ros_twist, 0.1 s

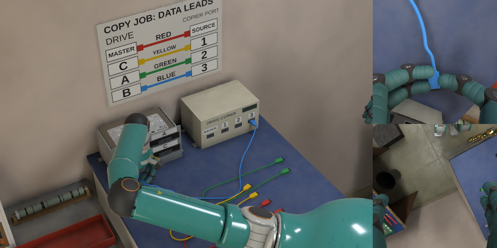R 334 -163 324, 0 0 -100, 0 100 0, 126, tips 0 -75 146, 12 74 147, -12 74 147. L 432 528 23, 0 0 -100, -78 62 1, 6, tips 0 12 130, 12 -9 129, -12 -12 131. Base. Camera -852 406 1290, 78 -1 -63, -4 -100 -4

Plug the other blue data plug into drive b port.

right_twist: {linear: {x: 0.000, y: 0.000, z: 0.000}, angular: {x: 0.00, y: 0.00, z: 0.00}}
right_gripper: {position: 0.126}
right_thumb: {thumb_x: 0.000, thumb_y: 0.000, thumb_z: 0.000}
right_index: {index_x: 0.000, index_y: 0.000, index_z: 0.000}
right_middle: {middle_x: 0.000, middle_y: 0.000, middle_z: 0.000}
left_twist: {linear: {x: -0.010, y: -0.003, z: 0.044}, angular: {x: 0.10, y: -0.05, z: -1.01}}
left_gripper: {position: 0.000}
left_thumb: {thumb_x: 0.000, thumb_y: 0.000, thumb_z: 0.000}
left_index: {index_x: 0.000, index_y: 0.000, index_z: 0.000}
left_middle: {middle_x: 0.000, middle_y: 0.000, middle_z: 0.000}
cmd_vel: {linear: {x: 0.000, y: 0.000}, angular: {z: 0.00}}
